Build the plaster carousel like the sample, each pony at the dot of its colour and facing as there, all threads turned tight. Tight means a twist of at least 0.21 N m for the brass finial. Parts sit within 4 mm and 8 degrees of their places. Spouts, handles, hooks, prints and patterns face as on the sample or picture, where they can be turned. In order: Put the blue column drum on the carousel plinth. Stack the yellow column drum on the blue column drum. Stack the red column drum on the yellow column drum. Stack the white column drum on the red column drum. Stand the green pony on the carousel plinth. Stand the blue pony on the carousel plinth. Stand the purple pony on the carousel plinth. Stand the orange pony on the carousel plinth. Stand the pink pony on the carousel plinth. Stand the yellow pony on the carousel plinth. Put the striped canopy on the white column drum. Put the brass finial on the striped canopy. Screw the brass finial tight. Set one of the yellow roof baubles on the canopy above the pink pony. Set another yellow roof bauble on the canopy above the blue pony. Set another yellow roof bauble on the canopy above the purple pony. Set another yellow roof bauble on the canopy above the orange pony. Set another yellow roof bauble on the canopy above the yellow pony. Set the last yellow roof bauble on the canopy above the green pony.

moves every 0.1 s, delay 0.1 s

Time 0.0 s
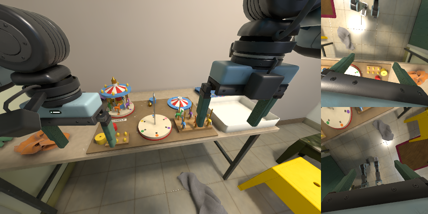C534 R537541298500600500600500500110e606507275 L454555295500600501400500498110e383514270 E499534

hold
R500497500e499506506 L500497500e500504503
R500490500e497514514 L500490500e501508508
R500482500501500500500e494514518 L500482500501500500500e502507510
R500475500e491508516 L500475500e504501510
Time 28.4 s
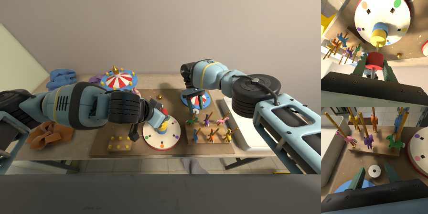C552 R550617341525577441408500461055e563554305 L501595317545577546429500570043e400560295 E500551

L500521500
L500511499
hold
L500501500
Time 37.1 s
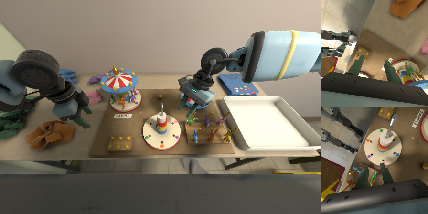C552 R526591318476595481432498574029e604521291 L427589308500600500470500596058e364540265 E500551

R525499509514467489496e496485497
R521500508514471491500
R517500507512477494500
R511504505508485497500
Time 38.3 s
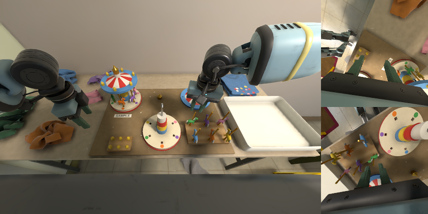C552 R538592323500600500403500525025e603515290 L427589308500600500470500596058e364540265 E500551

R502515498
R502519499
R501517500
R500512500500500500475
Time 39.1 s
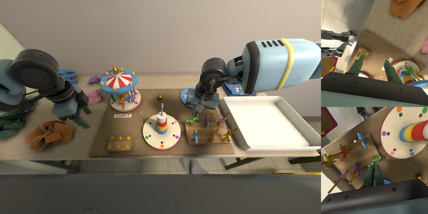C552 R539601322500600500403500525005e603519291 L427589308500600500470500596058e364540265 E500551

R500495500
R500489500
R500484500
R499481499500501500500
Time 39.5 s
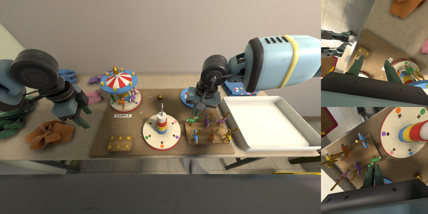C552 R539598322500600500403500525005e604518291 L427589308500600500470500596058e364540265 E500551

R492481493500505500500
R482484485500510500500e488485501
R469489474500518500500e478482505
R457493466499524500500e468482509
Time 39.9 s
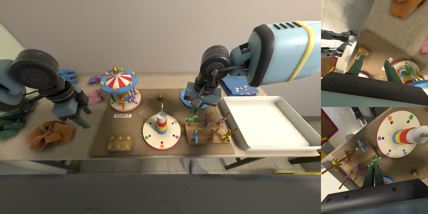C552 R535591319500600500405500533005e602514290 L427589308500600500470500596058e364540265 E500551

R450496463499529500500
R446497465499531500500
R442498475499534500500
R440500487499535500500
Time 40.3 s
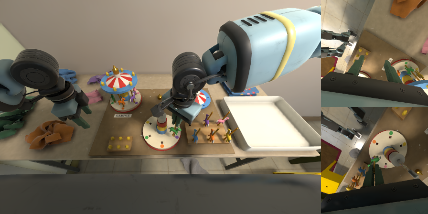C552 R512589303500600500430500572005e585506294 L427589308500600500470500596058e364540265 E500551

R444502502500532500500
R452505513500527500500
R469508515500518500500
R485510510500509501500
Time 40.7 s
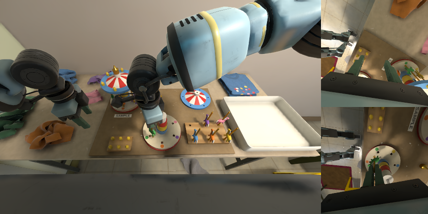C552 R489591305501600500468501595005e561505297 L427589308500600500470500596058e364540265 E500551

R496506505500504501500
R500502502
hold
hold
R500503502501500500500
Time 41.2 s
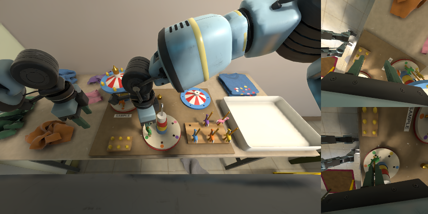C552 R487593307500600500473500596005e556507298 L427589308500600500470500596058e364540265 E500551

R500506504
R500508503501500500500
R500509501
R500509499
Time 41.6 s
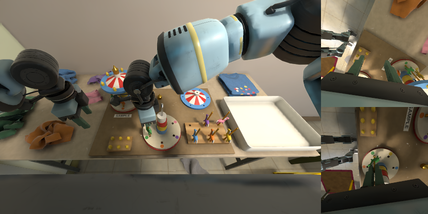C552 R487595308500600501473499596005e556508299 L427589308500600500470500596058e364540265 E500551

R500509499
R500509500
R500508500
R500504500
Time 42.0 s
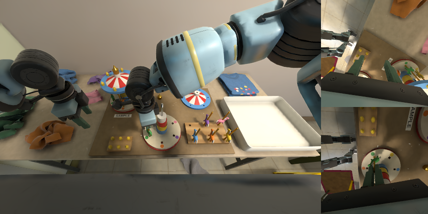C552 R487599308500600501473499596005e555510299 L427589308500600500470500596058e364540265 E500551

hold
hold
R500501500500500500513
hold
hold
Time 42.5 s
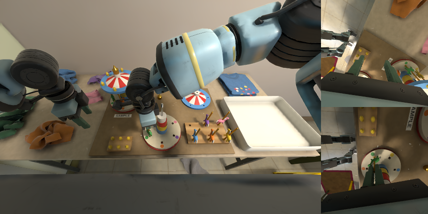C552 R487600308500600501473499596012e555511300 L427589308500600500470500596058e364540265 E500551

hold
hold
hold
hold
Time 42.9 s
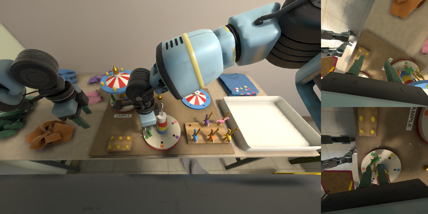C552 R487600308500600501473499596018e555511300 L427589308500600500470500596058e364540265 E500551

hold
R500496500
R500491500
R500484500
R502480500
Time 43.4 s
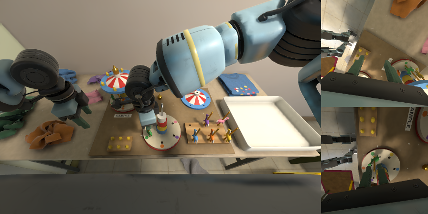C552 R487598308500600501473499596018e555510299 L427589308500600500470500596058e364540265 E500551

R509481497
R518484492500500500503e518484493
R533490487
R546494484
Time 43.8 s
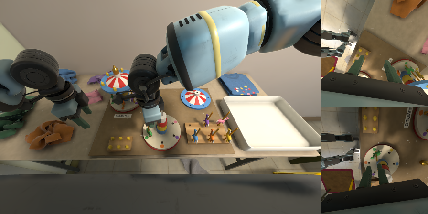C552 R491590306500600501473499596018e560504297 L427589308500600500470500596058e364540265 E500551

R554497486
R557499490
R559501496
R558502501499501499503
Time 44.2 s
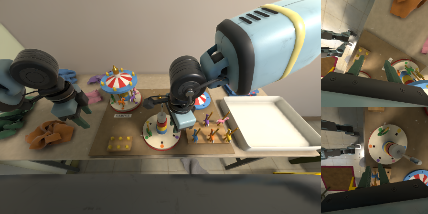C552 R516589300499600501473499596021e581500292 L427589308500600500470500596058e364540265 E500551

R552504505e546505481
R544505508
R529506507
R516507503e514511497
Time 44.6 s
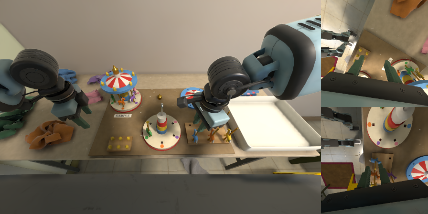C552 R537590302499600500474500597024e602502284 L427589308500600500470500596058e364540265 E500551

R506505501e506509501
hold
hold
hold
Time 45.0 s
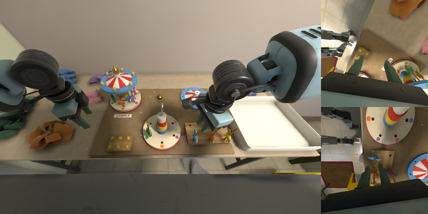C552 R539592302500600500474500596024e606506283 L427589308500600500470500596058e364540265 E500551

R500504501
R499509501
R499515501
R499519501
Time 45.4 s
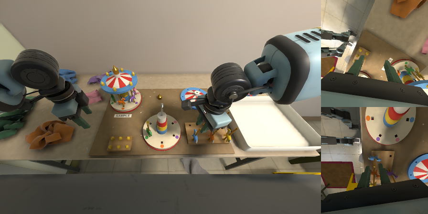C552 R539595303500600500474500597024e606507284 L427589308500600500470500596058e364540265 E500551

R500517500
R500511500500500500476
R500505500
hold
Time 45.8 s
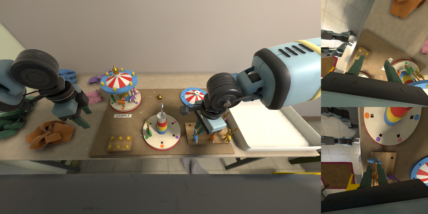C552 R539601303500600500474500596009e604510287 L427589308500600500470500596058e364540265 E500551

hold
hold
R500495500
R500489500
R500484500
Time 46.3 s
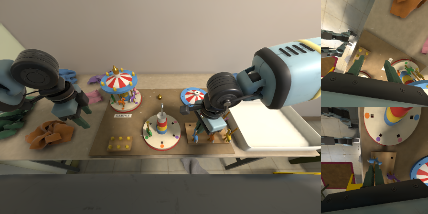C552 R539600303500600500474500596005e604510287 L427589308500600500470500596058e364540265 E500551

R499482501500499500500
R495482504500494500500
R489485509500488500500e491493502
R481491516500479500500e482497510
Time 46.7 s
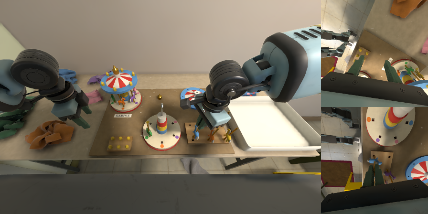C552 R537592304500600500468500595005e605507285 L427589308500600500470500596058e364540265 E500551

R473496522500470500500e476504517
R468499526500465501500e472509520
R467500527501462501500
R466499528501461501500
